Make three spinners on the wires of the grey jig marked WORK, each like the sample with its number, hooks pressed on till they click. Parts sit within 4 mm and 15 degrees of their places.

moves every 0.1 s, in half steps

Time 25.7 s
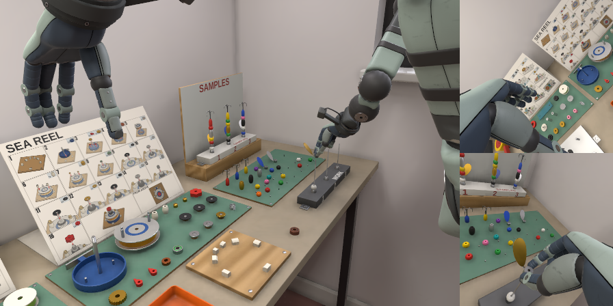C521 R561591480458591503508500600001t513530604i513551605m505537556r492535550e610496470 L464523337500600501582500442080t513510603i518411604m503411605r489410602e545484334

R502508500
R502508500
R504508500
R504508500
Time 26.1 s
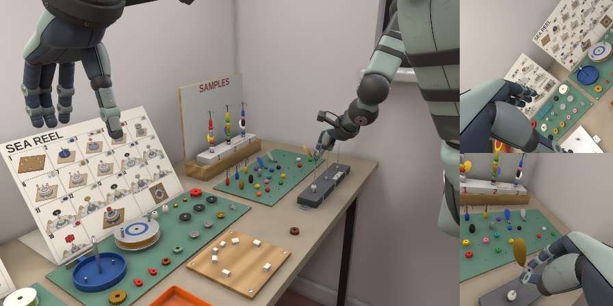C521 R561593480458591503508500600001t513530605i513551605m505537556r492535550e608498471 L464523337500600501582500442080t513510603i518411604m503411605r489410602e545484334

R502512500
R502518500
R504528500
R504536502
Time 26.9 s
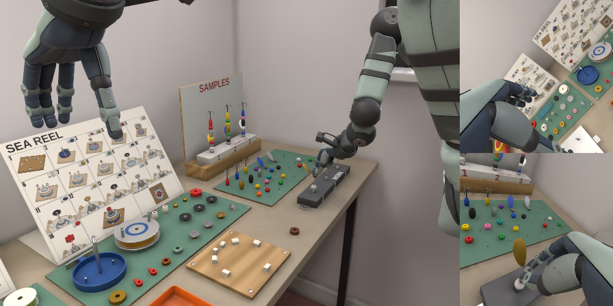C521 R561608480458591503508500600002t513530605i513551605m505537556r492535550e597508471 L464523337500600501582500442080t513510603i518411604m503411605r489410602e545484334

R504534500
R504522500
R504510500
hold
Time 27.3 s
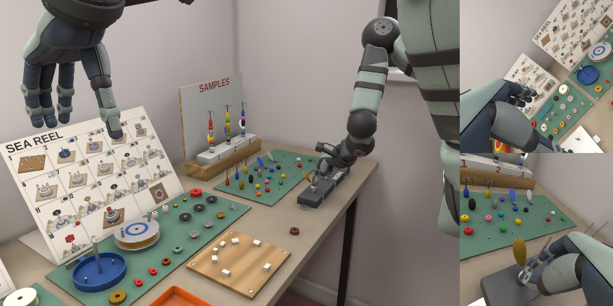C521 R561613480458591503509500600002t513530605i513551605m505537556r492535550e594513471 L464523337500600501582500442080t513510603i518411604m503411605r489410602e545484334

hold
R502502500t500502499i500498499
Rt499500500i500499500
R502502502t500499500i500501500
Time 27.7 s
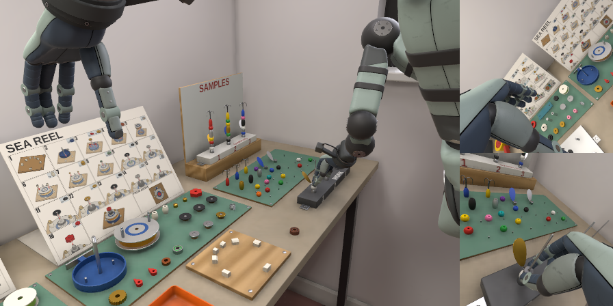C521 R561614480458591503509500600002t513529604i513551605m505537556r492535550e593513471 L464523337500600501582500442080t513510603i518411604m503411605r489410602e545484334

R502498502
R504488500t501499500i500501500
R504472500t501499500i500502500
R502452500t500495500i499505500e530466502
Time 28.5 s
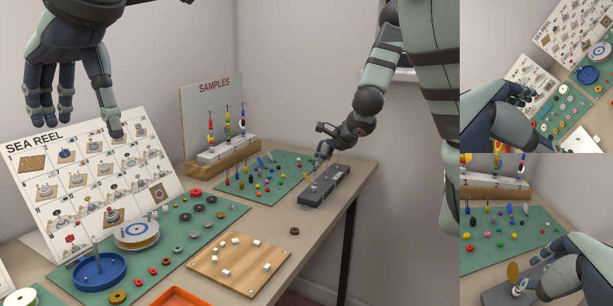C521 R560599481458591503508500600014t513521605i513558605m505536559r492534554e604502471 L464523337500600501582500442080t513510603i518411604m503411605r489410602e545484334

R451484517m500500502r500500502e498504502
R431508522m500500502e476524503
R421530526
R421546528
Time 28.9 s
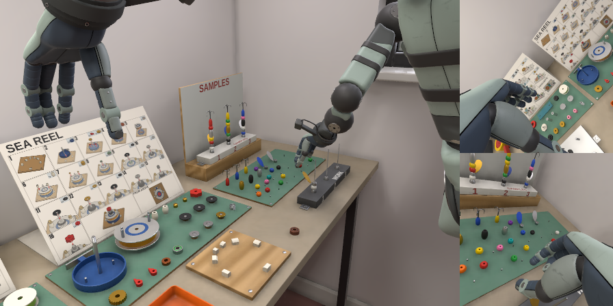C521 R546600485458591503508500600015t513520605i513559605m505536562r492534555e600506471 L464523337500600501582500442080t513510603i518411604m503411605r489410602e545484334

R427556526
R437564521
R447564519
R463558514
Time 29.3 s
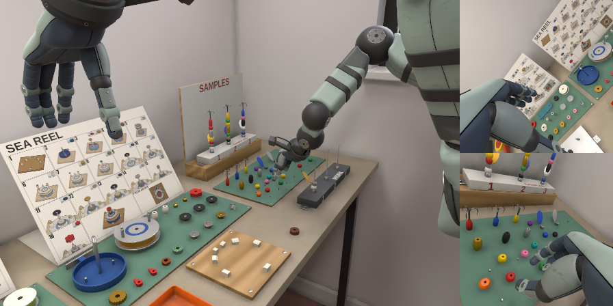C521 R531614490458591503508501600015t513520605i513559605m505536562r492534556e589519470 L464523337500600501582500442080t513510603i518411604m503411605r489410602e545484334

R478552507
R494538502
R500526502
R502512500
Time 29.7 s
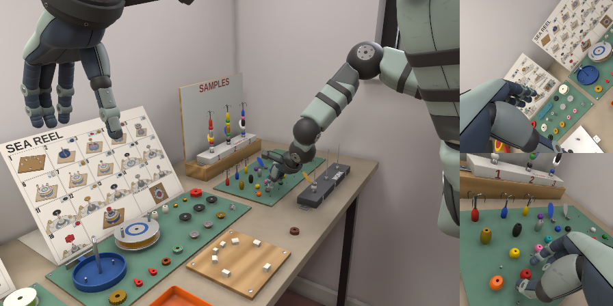C521 R528623491458591503508500600015t513520605i513559605m505536562r492534556e585527470 L464523337500600501582500442080t513510603i518411604m503411605r489410602e545484334

hold
hold
R504504502t500502500i500498500
R504508502t500506500i500495500
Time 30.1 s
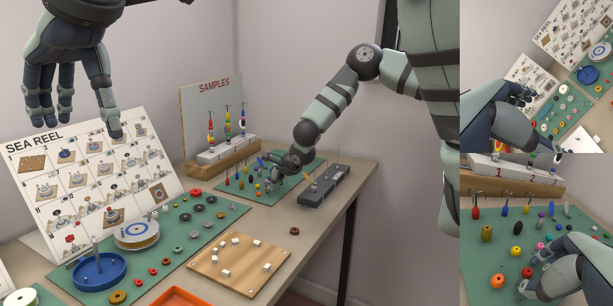C521 R528624491458591503508500600015t513520605i513559605m505536562r492534556e585528470 L464523337500600501582500442080t513510603i518411604m503411605r489410602e545484334

R504506502
R502502500t500505500i500495500
Rt499506500i500494500
Rt499505500i500494500
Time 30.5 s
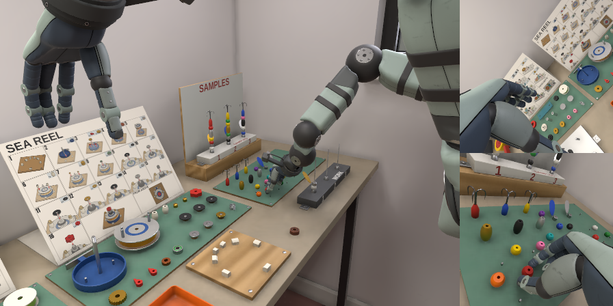C521 R528624491458590503508500600007t514525605i513553606m505536562r492534556e585528470 L464523337500600501582500442080t513510603i518411604m503411605r489410602e545484334

Rt499506500i500494500
Rt499504499i500497499
Rt500508497i501493497m500500498r500500498
R504500500t500509497m500500497
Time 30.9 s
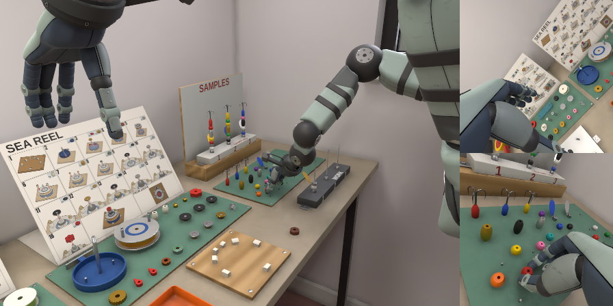C521 R528624491458590503508501600004t514526605i513550605m505536561r492534555e585528470 L464523337500600501582500442080t513510603i518411604m503411605r489410602e545484334

R508488500t500511497i502491498r500500497
R514470497t499509498i501492498m500500497
R532450490t500507499i501493499m500500497r500500498
R551440483r500500498
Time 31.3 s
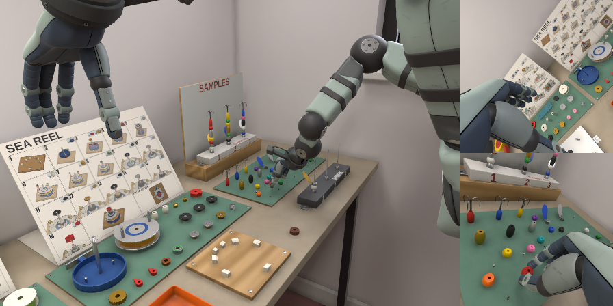C521 R533617490458591503508500600004t513527605i513551606m506537558r492534552e588523471 L463523337500600501582500442080t513510603i518411604m503411605r489410602e545484334

R567430480t501507498i501493498r500501498
R575424478
R577422476t501508498i501492498
R575422476i501492497e560436501
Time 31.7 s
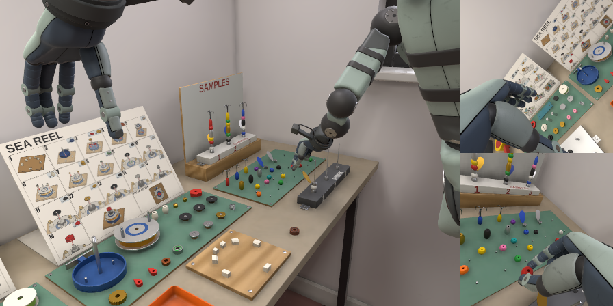C521 R548600485457590503508500600004t513527605i513551606m506537557r492535550e599507471 L464523337500600501582500442080t513510603i518411604m503411605r489410602e545484334

R569432478t501509497i501491497m500501499r500500499e558446499
R561442481t501510497i502490497m500501498e554454495
R549458485r500501498
R536474490
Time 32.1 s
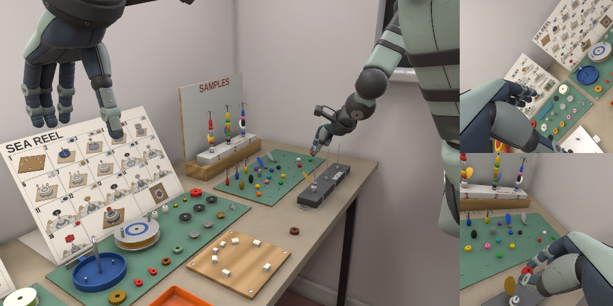C521 R560589481457590503508500600004t513527605i514550606m506538555r492535549e610497471 L464523337500600501582500442080t513510603i518411604m503411605r489410602e545484334

R520498495t501509497i501492497
R508516498t501507498i500493498
R502516500m500499501r500499501
Ri501493498r500499502
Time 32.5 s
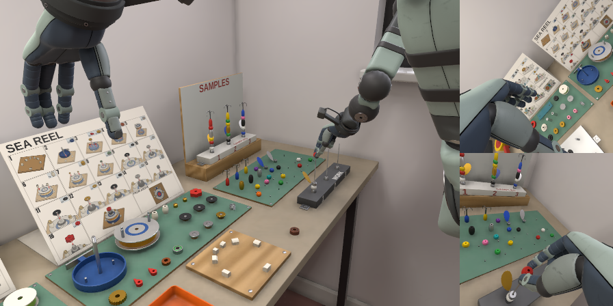C521 R561591481458591503508500600004t513527605i513551606m506537555r492535549e610497470 L463523337500600501582500442080t513510603i518411604m503411605r489410602e545484334

Rm500500502
R504498500
hold
hold
hold
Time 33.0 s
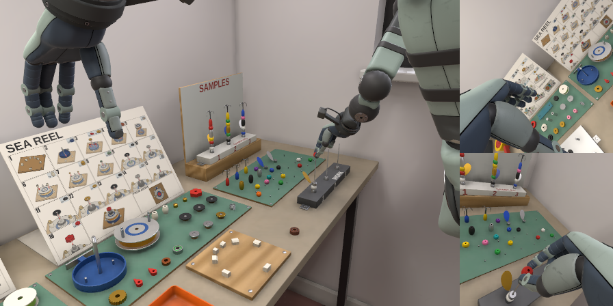C521 R562591481458591503508500600004t513527605i513551606m506537557r492535550e610497470 L464523337500600501582500442080t513510603i518411604m503411605r489410602e545484334

R502500502
hold
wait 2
R504502500
R504506500
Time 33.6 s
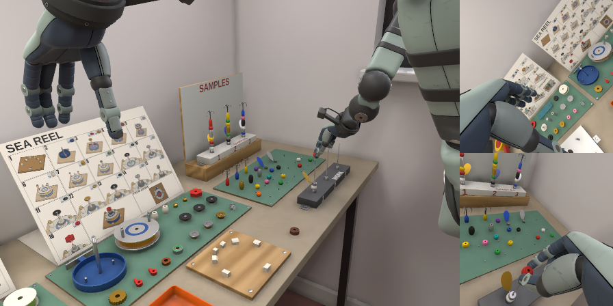C521 R562591481458591503508500600004t513527605i513551606m506537557r492535550e610497471 L464523337500600501582500442080t513510603i518411604m503411605r489410602e545484334

R502508500
R502508500
R502508500
R504508500
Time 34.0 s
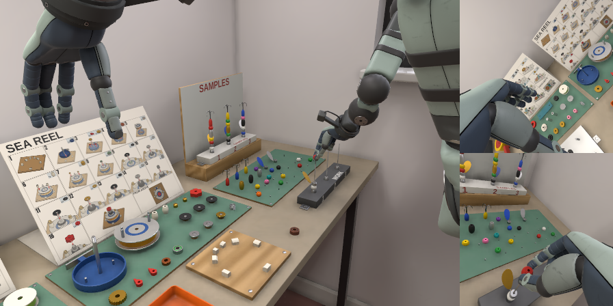C521 R561593481458591503508500600004t513527605i513551606m506537557r492535550e608498471 L464523337500600501582500442080t513510603i518411604m503411605r489410602e545484334

R504510502
R502516502
R502524500
R502530500
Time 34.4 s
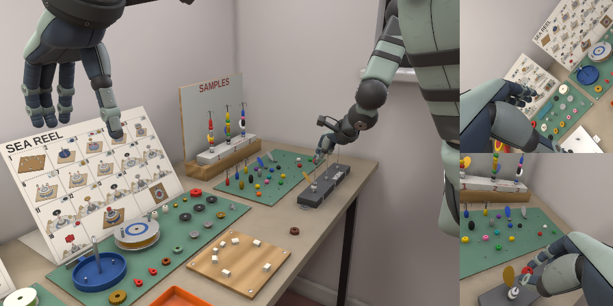C521 R562597481458591503508500600004t513527605i513551606m506537557r492535550e606500471 L464523337500600501582500442080t513510603i518411604m503411605r489410602e545484334

R502538500
R504544500
R504544500
R502538500
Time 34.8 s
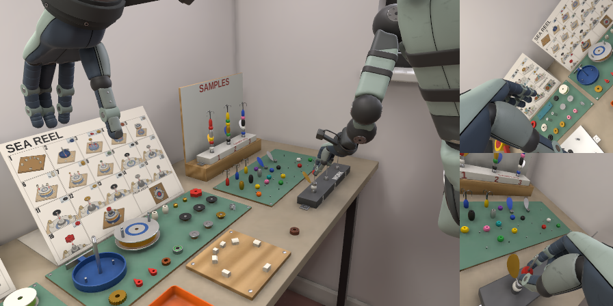C521 R562606481458591503508500600004t513527605i513551606m506537557r492535550e599507471 L464523337500600501582500442080t513510603i518411604m503411605r489410602e545484334

R502528502
R504520500e488522507
R504510500e494516506
hold
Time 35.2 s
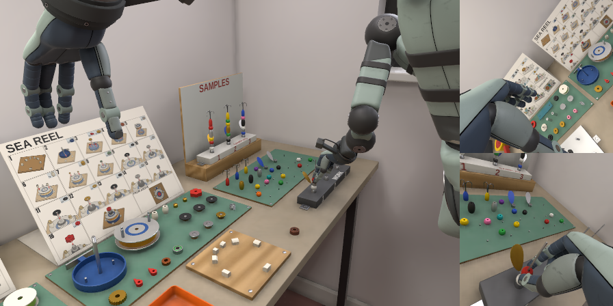C521 R562611481458591503508500600004t513527605i513551606m506537557r492535550e596511472 L464523337500600501582500442080t513510603i518411604m503411605r489410602e545484334

hold
hold
R502500500t501503499i501496499
R502502500t500499500i500499500
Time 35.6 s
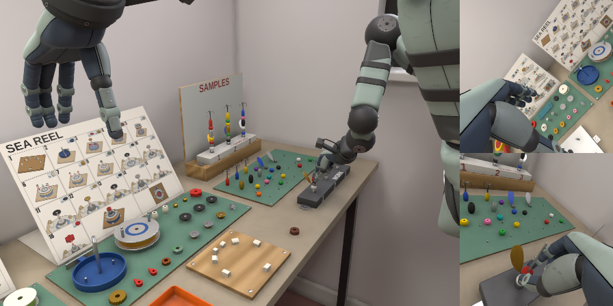C521 R562611481458591503508500600004t514527605i513551606m506537557r492535550e596511472 L464523337500600501582500442080t513510603i518411604m503411605r489410602e545484334

Ri500501500
hold
R504488500t500499500i500501500
R502474500i500502500
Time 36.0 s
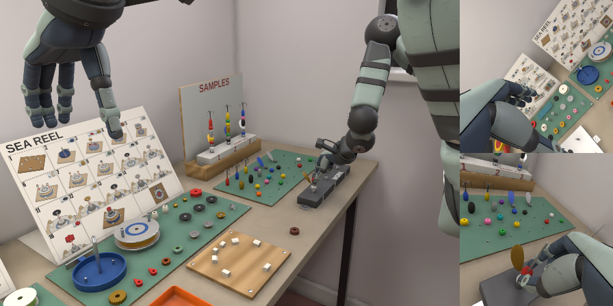C521 R562610481458591503508500600007t514526605i513552606m506537557r492535550e596511472 L464523337500600501582500442080t513510603i518411604m503411605r489410602e545484334

R500454502t500495500i499506500
R494444504t499493499i499507499m500500502r500499502
R479446511t499495499r500499504
R459458518i500502499
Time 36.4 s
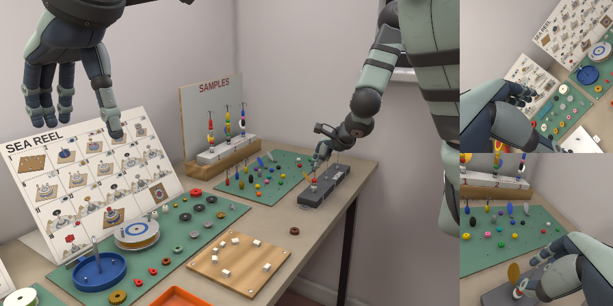C521 R559600482458591503508500600015t513520604i512558606m506537558r492534552e603503472 L464523337500600501582500442080t513510603i518411604m503411605r489410602e545484334

R435478527m500500502r500500503
R420496534t500501500
R414516537
R416528534m500500502r500500501
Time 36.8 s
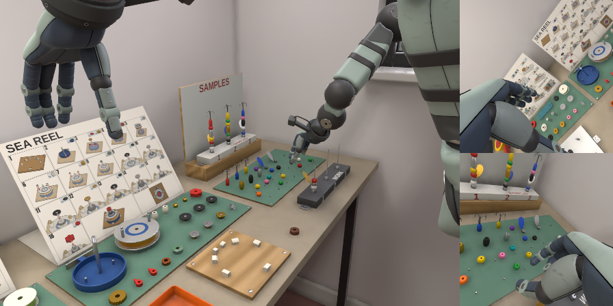C521 R542599489458591503508501600015t513520604i513558605m506537560r492534555e600506472 L463523337500600501582500442080t513510603i518411604m503411605r489410602e545484334

R420542534
R426552532
R437560527m500499501
R451564521
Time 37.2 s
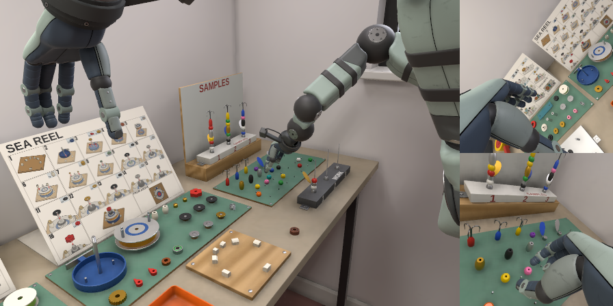C521 R526609495458591503508501600015t513520604i513558605m506537562r492534556e589519471 L464523337500600501582500442080t513510603i518411604m503411605r489410602e545484334

R469562512502500502500
R486556507
R498542502
R504526502
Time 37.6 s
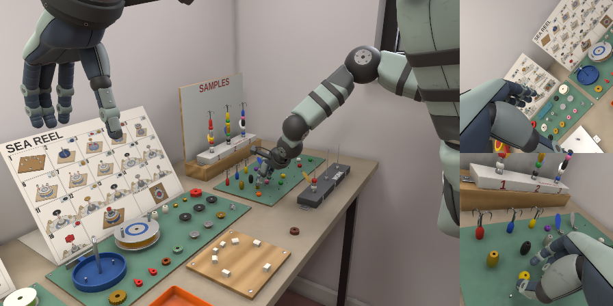C521 R521622497458591504509500600014t513520604i513558605m506536562r492534556e584529469 L464523337500600501582500442080t513510603i518411604m503411605r489410602e545484334

R504512500
hold
hold
hold
R502504500t500502500i500497500
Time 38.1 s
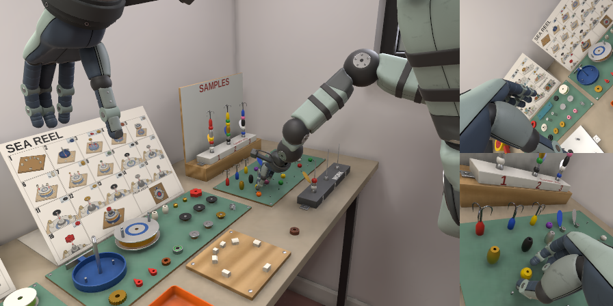C521 R521623497458590504509500600014t513520604i513558605m506536562r492534556e584531469 L464523337500600501582500442080t513510603i518411604m503411605r489410602e545484334

R502510500t500504500i500496500
Ri500496500
Rt499504500i500496500
Ri500496500
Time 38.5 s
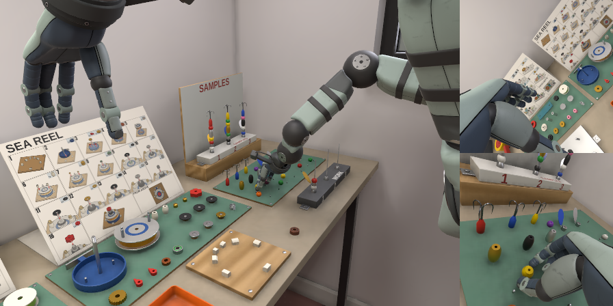C521 R521624497457590504508500600010t513523604i513554605m506536562r492534556e583532469 L464523337500600501582500442080t513510603i518411604m503411605r489410602e545484334

Rt499504500i500496500
Rt499504500i500495500
Rt499505500i500495500
Rt499503500i500498500
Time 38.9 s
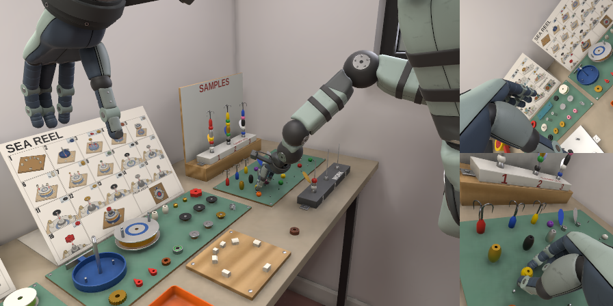C521 R521624497457590504508500600006t513525605i513550606m506536562r492534556e583532469 L464523337500600501582500442080t513510603i518411604m503411605r489410602e545484334

R504500502t500505499i501496499r500500499
R506488500t500508497i501494497m500500498r500500497
R514474497m500500497e510482507
R531458488t500507498i501494498e521466513
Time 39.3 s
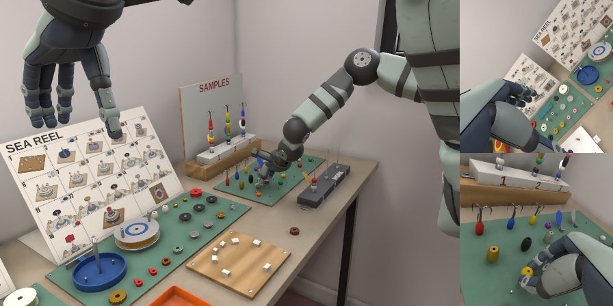C521 R522622497458591504508500600004t513526604i513550605m506536561r492534553e584529470 L463523337500600501582500442080t513510603i518411604m503411605r489410602e545484334

R549450481t500506499m500500497r500500498
R565442475i501494499
R575436472r500501498
R579434470m500500499
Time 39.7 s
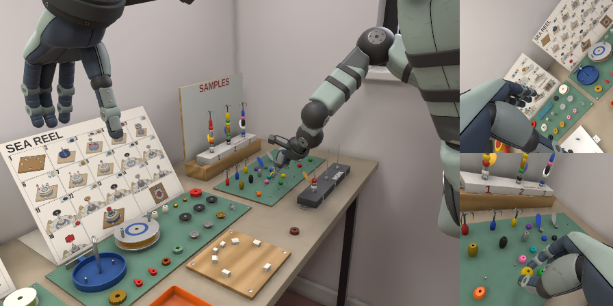C521 R534610492457590504508500600005t513526605i513550606m506536558r492534551e593516473 L464523337500600501582500442080t513510603i518411604m503411605r489410602e545484334

R579436470t500507498i501493498m500501499
R579436470t500508498m500501498r500500499
R577438470i501492498
R569446472m500500498r500501498
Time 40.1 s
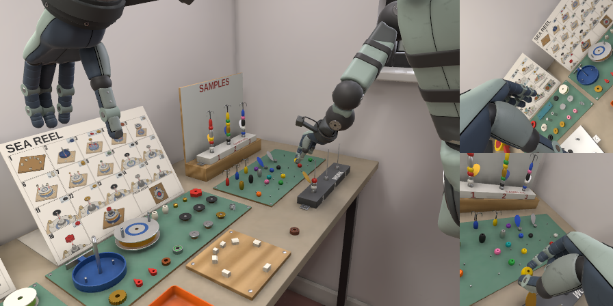C521 R551596485457590504508499600005t513526605i513550606m506537556r492535550e604503472 L464523337500600501582500442080t513510603i518411604m503411605r489410602e545484334

R559456477t501508498
R545470484m500500498
R533484488
R520502493t501506499i501495498m499500500
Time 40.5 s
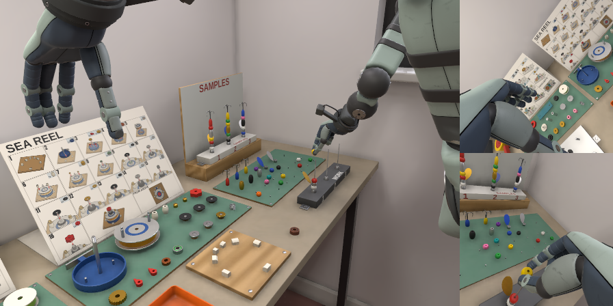C521 R561589481457590504508499600005t513526605i513549606m506537554r492536549e612496470 L464523337500600501582500442080t513510603i518411604m503411605r489410602e545484334

R508516498m499500502r500499501
hold
Rt500506498r500499502
R502500500
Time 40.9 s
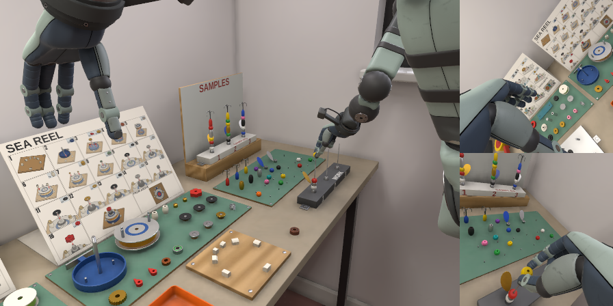C521 R562591481458591504508500600005t514526605i513550606m505537556r492535550e610497470 L463524337500600501582500442080t513510603i518411604m503411605r489410602e545484334

hold
hold
R502502502498500500500
R502506502
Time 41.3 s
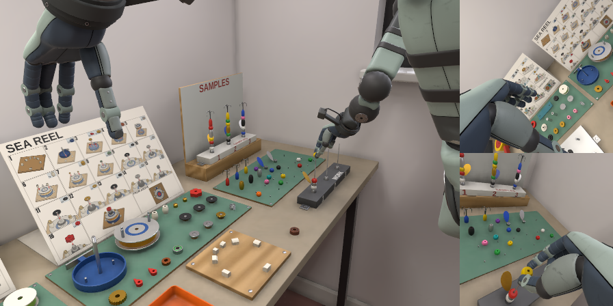C521 R562591481458591504508500600005t513526605i513550606m505537556r492535551e610497470 L464523337500600501582500442080t513510603i518411604m503411605r489410602e545484334

R502508502
R502508502
R504508500
R504510500
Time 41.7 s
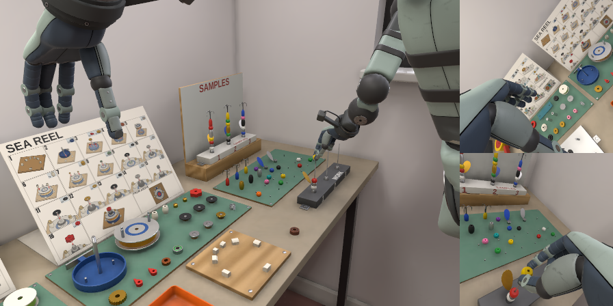C521 R561593481458591503508500600005t513526605i513550606m505537556r492535551e609498471 L464523337500600501582500442080t513510603i518411604m503411605r489410602e545484334

R504514500
R502518500e485518511
R502528500
R502536502
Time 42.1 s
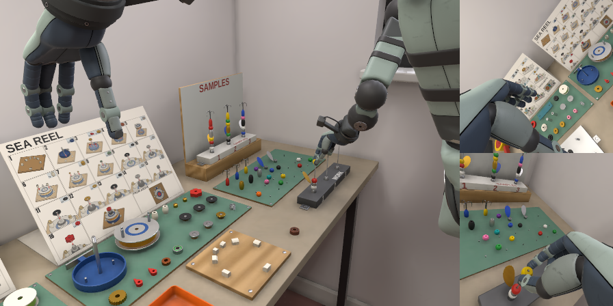C521 R561598481458591503508500600005t513526605i513550606m505537556r492535551e605502472 L464523337500600501582500442080t513510603i518411604m503411605r489410602e545484334

R504542502
R502542500
R502534500
R504524500
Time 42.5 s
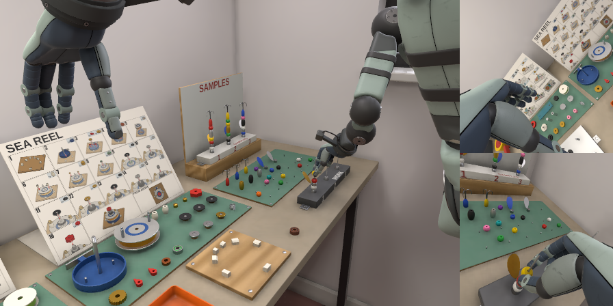C521 R561606481458591503509500600005t513526605i513550606m505537556r492535551e599508473 L464523337500600501582500442080t513510603i518411604m503411605r489410602e545484334

R504512500
hold
hold
R502500500t500504499i500496499
R502502500t500501500i500499500
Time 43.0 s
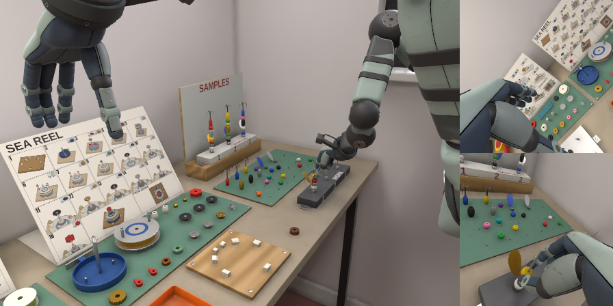C521 R562608481458591503509500600005t513526605i513550606m505537556r492535551e598509473 L464523337500600501582500442080t513510603i518411604m503411605r489410602e545484334

Rt500499500i500501500
hold
R504486500t500499500i500501500
R502470500t500499500i500501500
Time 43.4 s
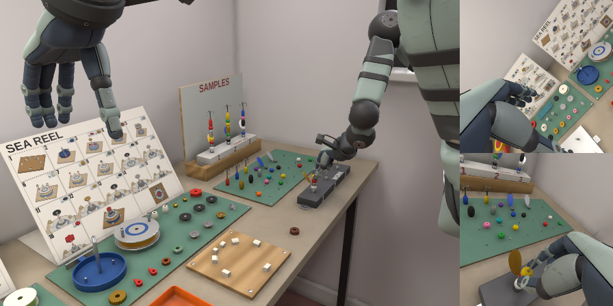C521 R562607481458591503509500600007t513525605i513551606m505537556r492535551e598509472 L464523337500600501582500442080t513510603i518411604m503411605r489410602e545484334

R500450504t500497500i499503500
R496434508t500494500i500507500m500500501r500500501
R485430519t500496500m500499503r500499503
R472436532i500505500m500499504r500499504
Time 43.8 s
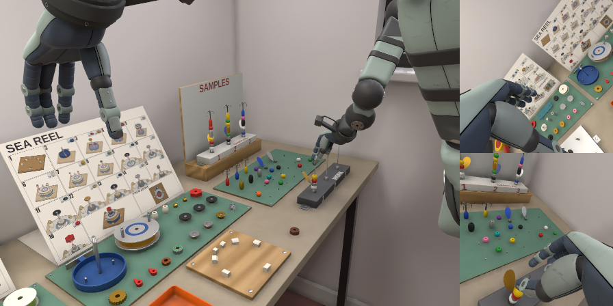C521 R560595483458591503509500600014t513520605i513557606m505537557r492534552e608500472 L464523337500600501582500442080t513510603i518411604m503411605r489410602e545484334

R456456546e533498520
R445480557m500500503r500500502e509518526
R439508565
R436526569r500500501
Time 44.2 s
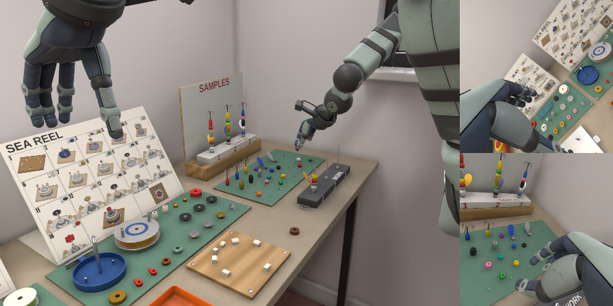C521 R548590495458591503508501600015t513520605i513559606m505536561r492534555e611502477 L464523337500600501582500442080t513510603i518411604m503411605r489410602e545484334

R435540567m500500501
R439550565
R443558561
R445564557
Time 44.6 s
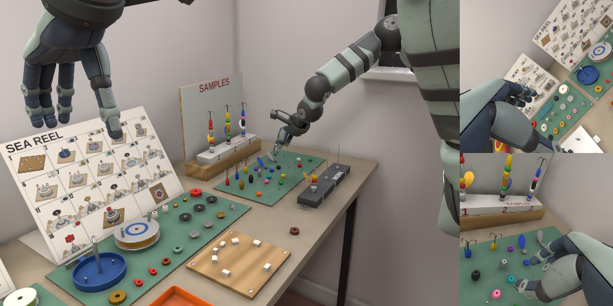C521 R534600509458591503508501600015t513520605i513559606m505536562r492534555e602514480 L464523337500600501582500442080t513510603i518411604m503411605r489410602e545484334

R451568551
R460568542
R475564527
R489558513
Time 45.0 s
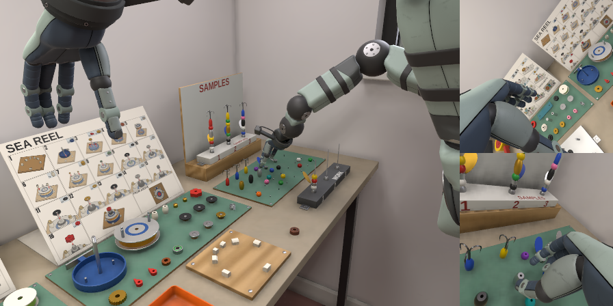C521 R525615518458591503508501600015t513520605i513559606m505536562r492534555e594528480 L463523337500600501582500442080t513510603i518411604m503411605r489410602e545484334

R498544504
R502528500
R504514498502500500500
hold
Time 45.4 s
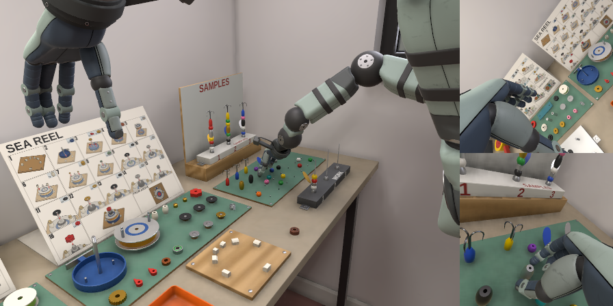C521 R524622519458591503508500600015t513520605i513559606m505536562r492534555e591533480 L464523337500600501582500442080t513510603i518411604m503411605r489410602e545484334

hold
hold
hold
R502502502t500503500i500497500
R502504502t500506500i500494500
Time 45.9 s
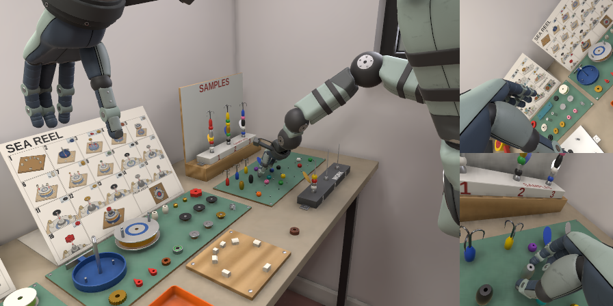C521 R524623519458591504508500600014t513521605i513558606m505536562r492534555e591533480 L464523337500600501582500442080t513510603i518411604m503411605r489410602e545484334

Ri500494500
Rt499505500i500493500
Rt499505500i500493500
Rt500505500i501493500
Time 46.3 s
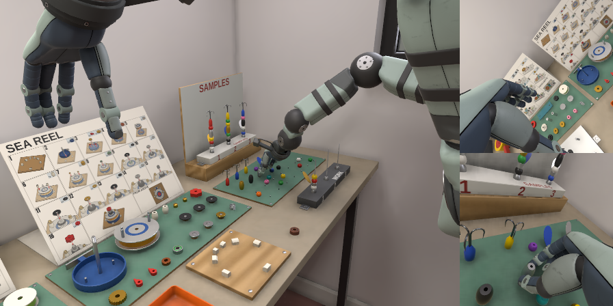C521 R524623519458591504508500600005t513526605i513551606m505536562r492534555e591534480 L464523337500600501582500442080t513510603i518411604m503411605r489410602e545484334

Rt500502499i500496499
Rt501506498i501492497m500500499r500500499
Rt501508497i501491496m500500497r500500497
R502498500t501510497i502491497
